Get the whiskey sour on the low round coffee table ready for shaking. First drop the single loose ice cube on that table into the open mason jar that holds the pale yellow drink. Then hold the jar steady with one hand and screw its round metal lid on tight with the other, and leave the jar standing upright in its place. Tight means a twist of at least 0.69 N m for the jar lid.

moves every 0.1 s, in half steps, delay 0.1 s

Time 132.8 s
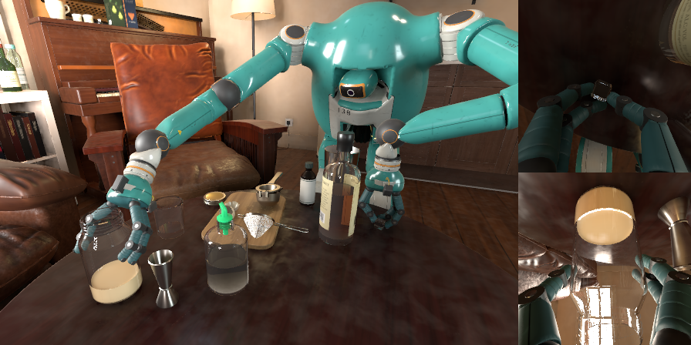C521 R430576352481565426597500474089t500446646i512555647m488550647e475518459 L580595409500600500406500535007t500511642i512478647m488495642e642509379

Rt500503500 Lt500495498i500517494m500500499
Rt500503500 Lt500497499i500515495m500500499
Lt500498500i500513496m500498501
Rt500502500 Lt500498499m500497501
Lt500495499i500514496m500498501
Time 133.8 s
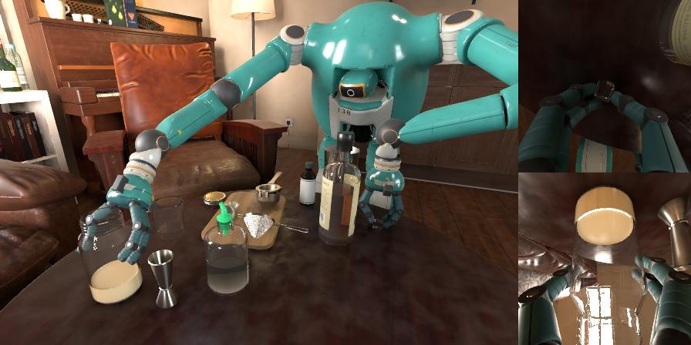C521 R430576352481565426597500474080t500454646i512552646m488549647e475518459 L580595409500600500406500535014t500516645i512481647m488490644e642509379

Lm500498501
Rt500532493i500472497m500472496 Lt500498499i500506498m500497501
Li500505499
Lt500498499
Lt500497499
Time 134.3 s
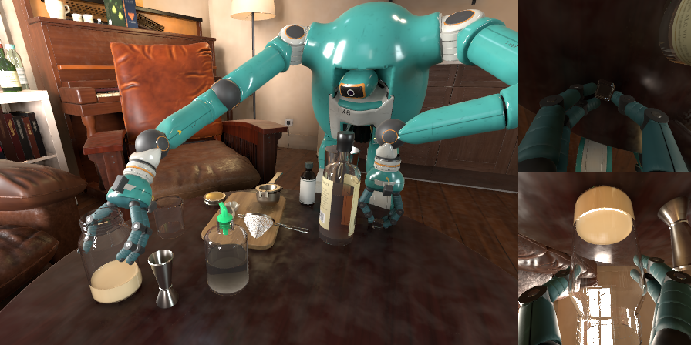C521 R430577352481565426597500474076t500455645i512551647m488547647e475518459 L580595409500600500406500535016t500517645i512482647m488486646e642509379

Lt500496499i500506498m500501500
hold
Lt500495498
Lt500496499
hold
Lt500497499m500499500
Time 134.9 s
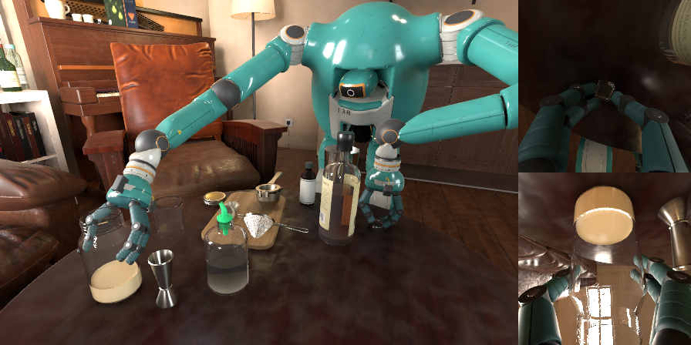C521 R430577352481565426597500474076t500455645i512551647m488547647e475518459 L580595409500600500406500535016t500517645i512482647m488487646e642509379

L500496500i500505499
L500480500t500498499
L499458498501500502500m500499500e505470489
L501434494501498502500t500497499e510454486
R500496500 L502420489502492503500t500496499e520448486
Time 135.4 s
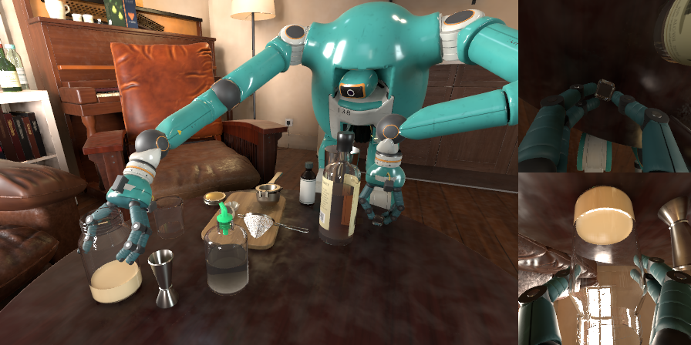C521 R430577352481565426597500474076t500455645i512551647m488547647e475518459 L580590409500600500406500535017t500518645i512482647m488486646e643506378

R501480502 L503416466504474509500t500495498i500506498m500501499
R505460504 L503422444508458514500
R515436511498496501500 L501430436510448518500m500501500
R528428527500492500500 L500440437513444518500m500501500
R542432544502490499500 L494448439513442518500t500494498i500508497m500502500
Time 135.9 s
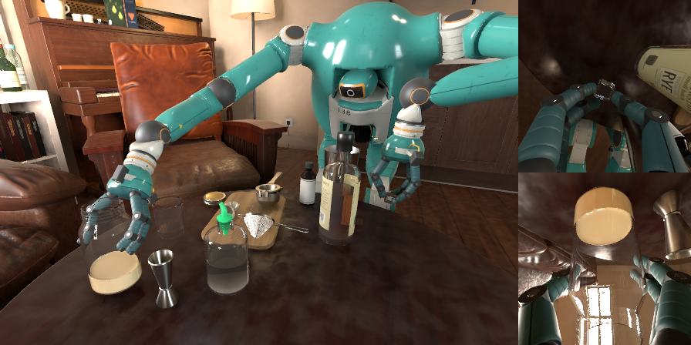C521 R431570354481565426597500475076t500455645i512551647m488547647e470517465 L580570399489599504401489508016t500517645i512482647m488487645e656492377

R557436553502490499500e451478583 L492450442514442517500e544468511
R562440557500488497500e457474579 L492450442516444516500m500501500e538468510
R560440558500486497500e464470571 L492450442519444516500t500495499i500507498e534474510
R562442557502486499500e471468564 L487450446519444516500e530480511
R565444555502486499500e475464559 L482448449520444518500t500496499i500506498m500499500e523482508
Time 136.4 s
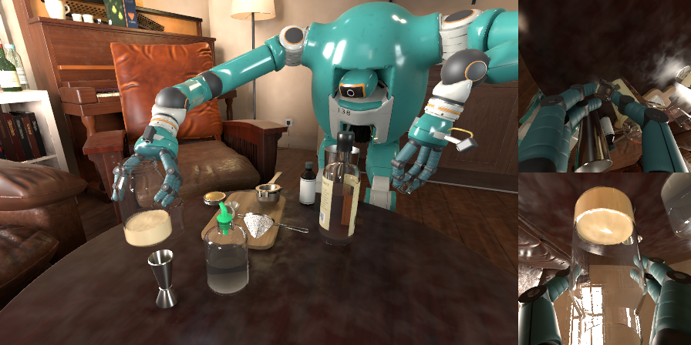C521 R445554367488566426599500484076t500455645i512551647m488547647e458511486 L578555383471595507414477454015t500517645i512482647m488488645e668484380

R570450549502484499500e480466545 L479448456518448519500t500497499m500498501
R579458540502482499500e486472536 L478452462518454519500t500498499i500505499
R587468527500478500500e492482520 L480460468516462516500i500504499m500498501
R594478520499476498500e497492507 L484470477512470511500t500498499m500498500
R596486516500474497500e500498500 L491482487506484505500t500499500
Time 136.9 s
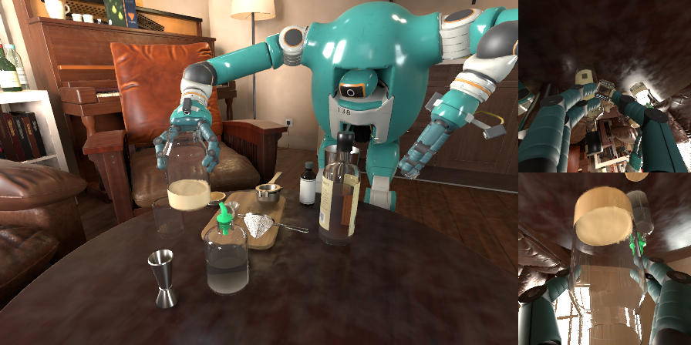C521 R464543379499566425600501499076t500455645i512551647m488547647e453504497 L572542372453588506447477418016t500517645i512481647m488487646e673480382

R597486513502474499500e501500494 Lt500498500
R596488511500474500500e502504489 L500500500498500501500t500496499i500505499m500501500
R596492509499476498500e505510482 Li500505498
R593502496499478498500e511522470 L501500502
R589516484499480498500e519534457 L501498502500500500500t500497499i500504499m500499500
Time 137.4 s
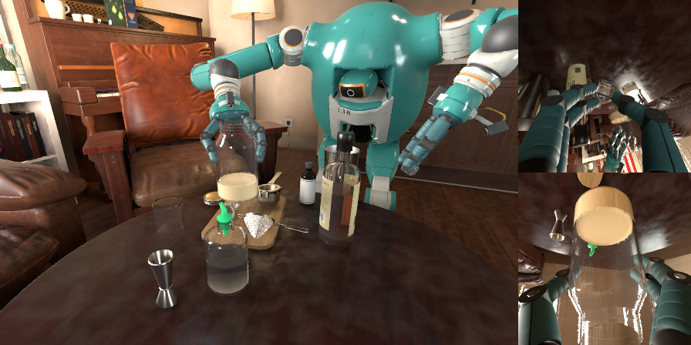C521 R491541383516566427598500522076t500455645i512551647m488547647e454505496 L571540370450586504454478414017t500517646i512481647m488486646e673480382

R579532470499484498500e528544449 L500500500t500498499
R571544458499488498500e534550444
R565550450499492498500e539548441 Li500504499
R562552449498492501500 Lt500497499i500505499
R559550449498492501500 Lt500496499m500501500
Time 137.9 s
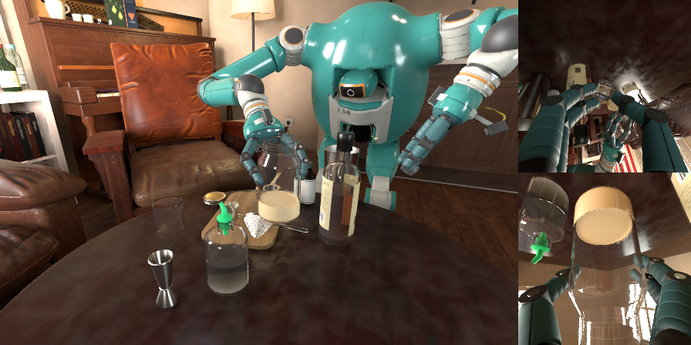C521 R512551374527566430594499535076t500455645i512551647m488547647e462517482 L571540370450586504454478414017t500517645i512481647m488485646e673480382

R561550450499492498500 Li500506498
R557546453499492498500 Lm500502500
R549544458497494500500e544522458 Li500505498m500501500
R532542473e532516473 Lt500497499
R515538487e521516488 Lt500498499i500504499m500499500
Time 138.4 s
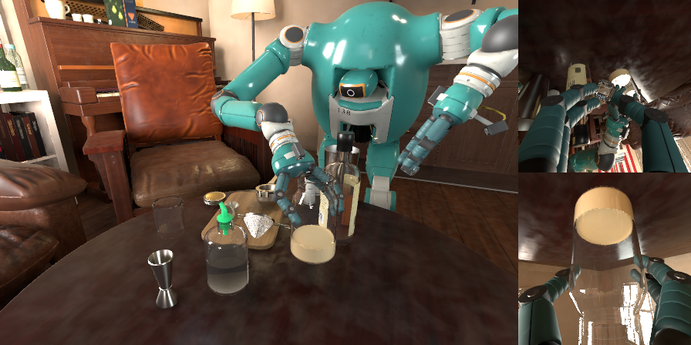C521 R528565361532565431591499542076t500455645i512551647m488547647e475527469 L571540370450586504454478414016t500517646i512482647m488486646e673479382

R505524497500500500500
Li500503499m500498500
Li500504499m500499500
Lt500496499i500505499m500501500
R498498501 Lt500495498i500507498m500502499
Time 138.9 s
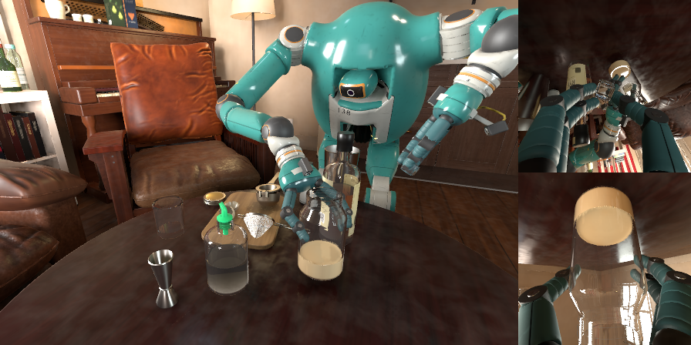C521 R530570359533564431591500542076t500455645i512551647m488547647e478529467 L571540370450586504454478414017t500517645i512481647m488485646e673479382

R498512501 Lt500494498
R498528501 Lt500495499i500506498m500501500
R501534502 Lt500496499
R501526502
R501514502 Lt500497499i500505498m500499500
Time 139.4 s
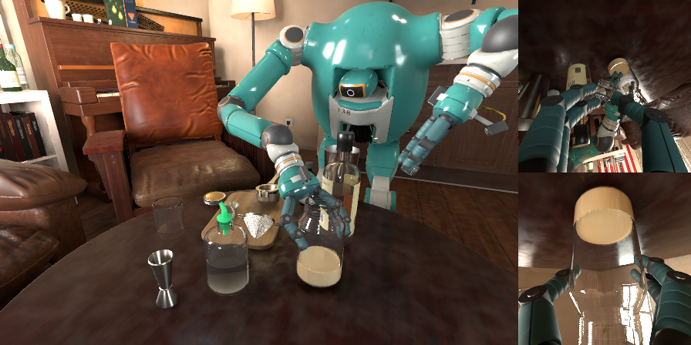C521 R530575359533564431591500542076t500455645i512551647m488547647e479531468 L571540370450586504454478414016t500516645i512481647m488487646e673479382

Lt500498499i500505499
Li500504499
Lt500499499m500499500
R498508504t500524496i500479499m500479498 Lt500498499
Rt500508500i500493500m500493500 Lt500496499i500506498m500501500
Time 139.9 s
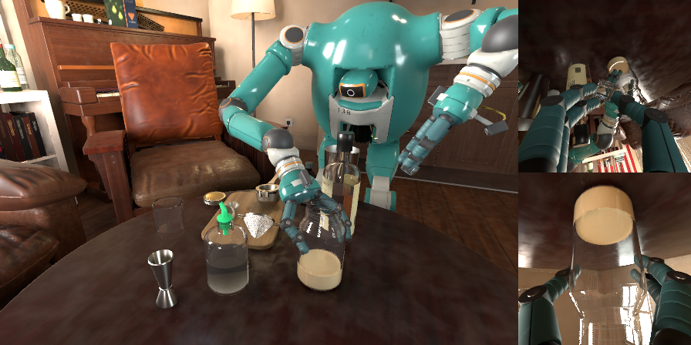C521 R531576359533564430591500542076t500455645i512551647m488547647e480532468 L571540370450586504454478414017t500517645i512481647m488486646e673479382

Rt500499500i500501500m500501500 Lt500494498i500507498m500502500
Rt500498500i500502500m500502500 Lt500493498i500508498m500503500
Rt500497500i500503500m500503500 Lt500494498
Rt500497500i500504500m500504500 Lt500496499i500507498m500500499
Rt500486500i500511500m500511500 Lt500498499i500506498m500498500
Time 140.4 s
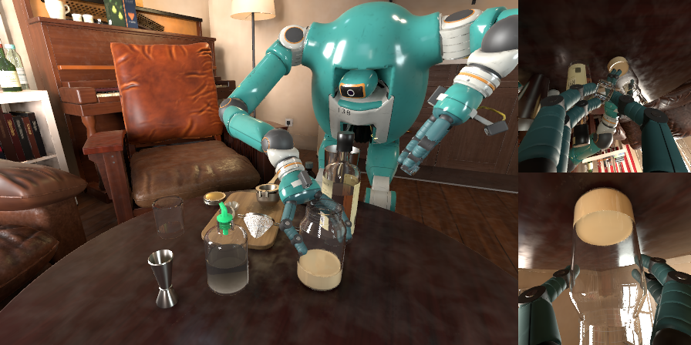C521 R530577359533564431591500542083t500452645i512554647m488550647e480532468 L571540370450586504454478414014t500516645i512481647m488488646e673480382

Rt500485500i500511500m500511500 Li500505498
Rt500489500i500505500 Lt500499500m500498501
Rt500496500i500499500
Rm500501500 Lt500496499i500506499m500501500
Li500505499m500501500
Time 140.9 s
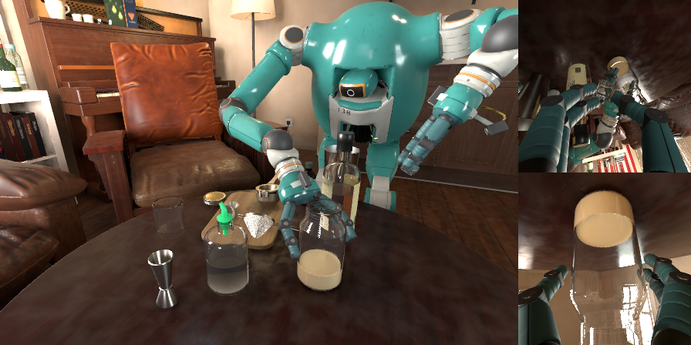C521 R530578359533564431591500542108t500437645i512563647m488562647e480532468 L571540370450586504454478414017t500518646i512482647m488486646e673479382

hold
Lt500497499i500504499m500499500
Lt500498499
Lm500498500
Li500503499
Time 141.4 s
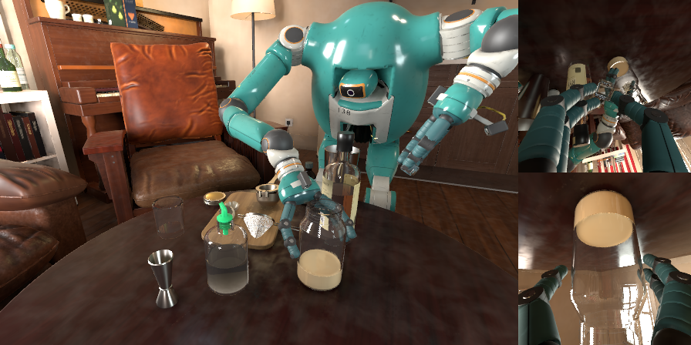C521 R530577359533564431591500542108t500437645i512562647m488562647e480532468 L571540370450586504454478414017t500517646i512481647m488486646e673479382

hold
R498498501 L497500500500498500500t500497499i500505499m500501500
R495488513 L478500496504492502500t500496499i500506498
R486474529 L456498489509486506500m500502500
R476460546501498502500 L435496484513482508500
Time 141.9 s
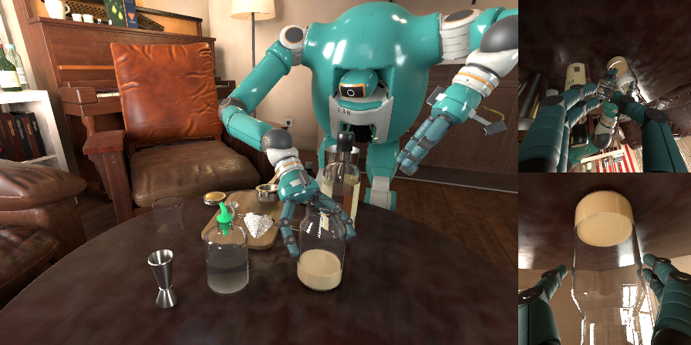C521 R530576360533564431591500542108t500437645i512562647m488562647e479532469 L569540370449586504457478413017t500517645i512481647m488485646e671480381

R467452557502496503500e446466542 L423496480516478509500i500505499
R452454565506494508500e439450545 L416496478518474509500t500497499i500504499m500499500
R439464567508490514500e437436546 L415496476518472509500t500498499
R428476567512484521500e442428543 L419496478517474510500i500504499m500498500
R422488567516478526500e449426538 L427498483516478509500i500503499
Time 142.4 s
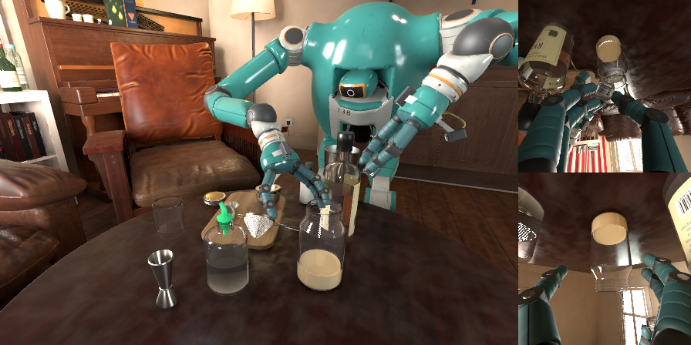C521 R519565376531568434589504546108t500437645i512562647m488562647e465522480 L549539364442581505477490403017t500517645i512481647m488486646e656486376

R423494568517476527500e456428538 L441498485513482508500
R429498574518476526500e464432540 L455496488509488506500t500497499i500505498m500501500
R437500581518476526500e471436542 L477496492505494504500t500495499i500506498m500502500
R445500585519474523500 Lt500495498i500506498
R446502587520472522500 L501502502
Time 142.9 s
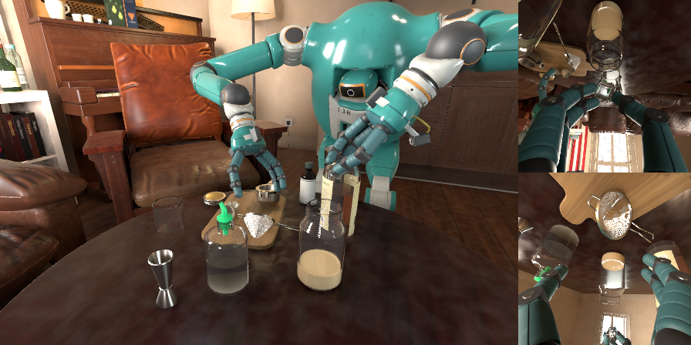C521 R499564396524584451575516565108t500437645i512562647m488562647e454503492 L534538360436577506491500400017t500517645i512482647m488486646e644490375

R446504587520472522500 Lt500496499
R447506588521472520500 Lt500497499i500505499m500499500
R447510588521472520500 Lt500498499
R446518584520470518500 Li500504499
R446526584520468518500
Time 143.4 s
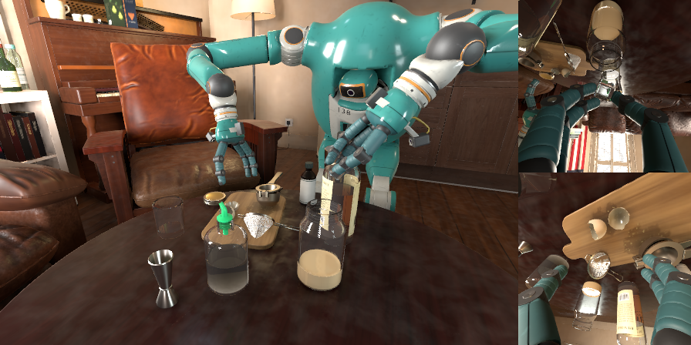C521 R484566420516595473552516584108t500437645i512562647m488562647e450489503 L535538361436577506491500400016t500517645i512481647m488486646e645490375

R447534581519466516500 Lt500497499i500505498
R448540580519466516500 Lt500496499i500506498m500501500
R450540571517470515500 Lt500495499i500507498
R453538569516472513500 Lt500494498m500502499
R463532555512476511500 Lt500495498i500506498
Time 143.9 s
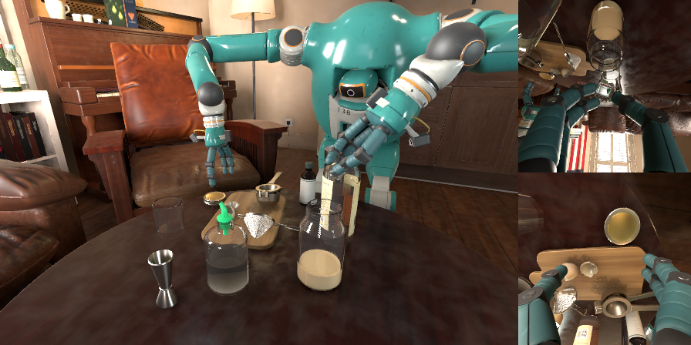C521 R469575441506600493522506597108t500437645i512562647m488562647e450483511 L535538361436577506491500400016t500517645i512481647m488486646e645490375

R473524541508482509500 Lt500496499m500500499
R484512523506490505500 Lt500497499i500505498m500499500
Lm500499501
R500500500
Li500507498
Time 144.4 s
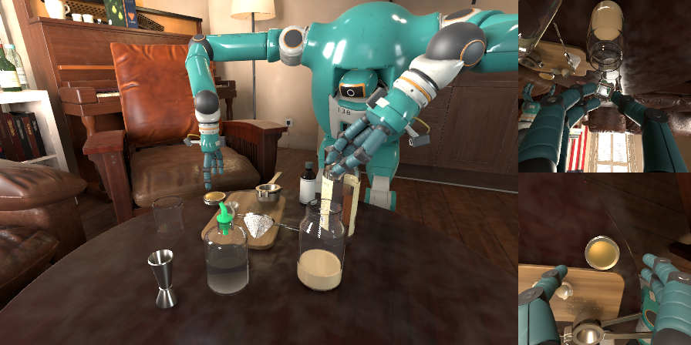C521 R463580451501600501508499600108t500437645i512562647m488562647e450482513 L535538361436577506491500400016t500517645i512481647m488487645e645490375

R500502500t500504500i500496500m500496500 L499502498t500496499
R500516497t500509500i500494500m500494500 L493516500i500506499
R499532496t500509501i500494501m500494501e499518488 L488532501t500497499
R499540496t500501500i500498500m500498500 L486540500i500505499
R499540496498500501500t500499500i500496500m500496500 L486538500500498500500t500498499m500499500
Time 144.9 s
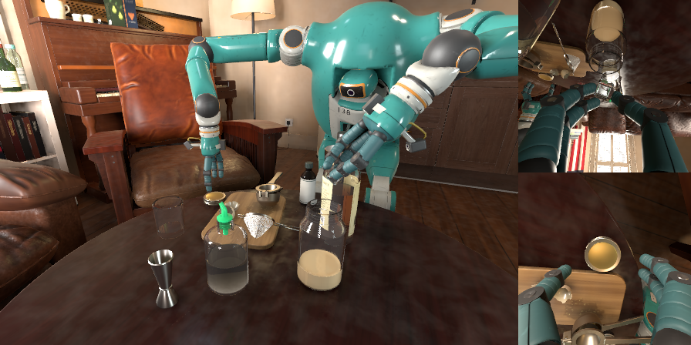C521 R463584451501600501508499600096t500444646i512557647m488557647e450484512 L533541361436577506491500400016t500517645i512481647m488486646e643492375

R502542499t500500499 L488534504i500504498
R500540500t500503500i500497500m500496500 L491526501t500499500i500504499
R502534499t500502500m500499500 L493514500
R500526500t500514500i500489500m500489500 L497506500t500496499i500505499m500501500
Rt500502500i500499500m500499500
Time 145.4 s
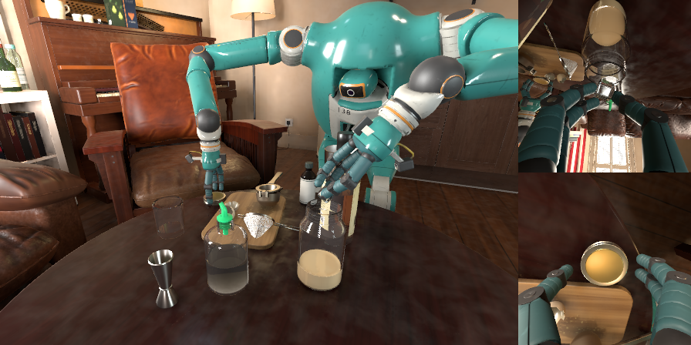C521 R463594450500600500508500600090t500445646i512553647m488553647e450492510 L530549361436577505492500400017t500518646i512481647m488486646e640496375

R498504501t500506500i500495500m500495500 Lt500497499i500504499m500499500
R500500500t500495500i500504500m500504500 Lm500499500
Lt500498499i500504499
Lt500499499i500503499
Lt500499500i500501500
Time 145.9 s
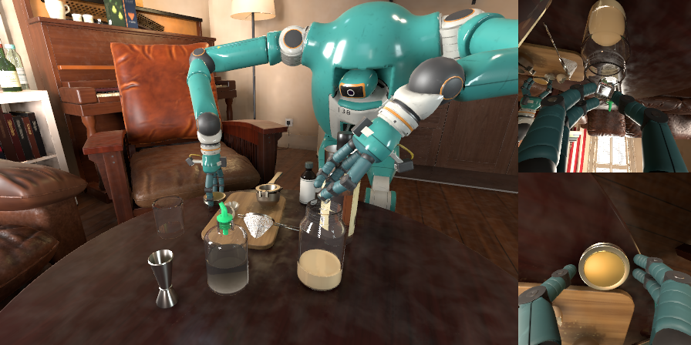C521 R463596450500600500508500600084t500449646i512550647m488550647e450493509 L530549361436577505492500400017t500517646i512481647m488485646e640496375

Lt500501500i500499500
Lt500502500i500498500m500498500
Lt500503500i500496500m500496500
Lt500505500i500495500m500494500
Lt500513500i500488499m500486500
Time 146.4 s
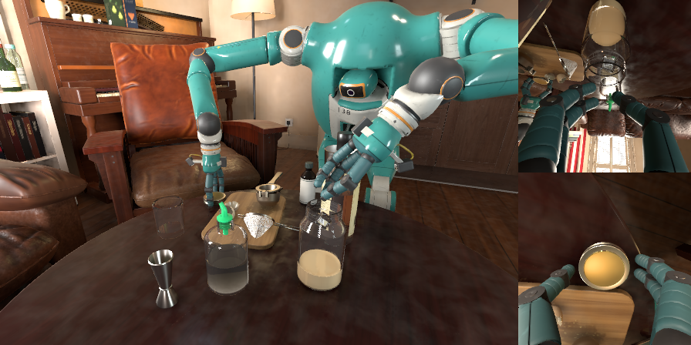C521 R463596450500600500508500600087t500448646i512551647m488551647e450493509 L530549361436577505492500400021t500520646i512479648m488484646e640496375

Lt500517500i500482499m500484501
Lt500520501i500478500m500477501
Lt500523499i500476500m500476501
Lt500528499i500478499m500472499
Lt500530499i500472499m500472499
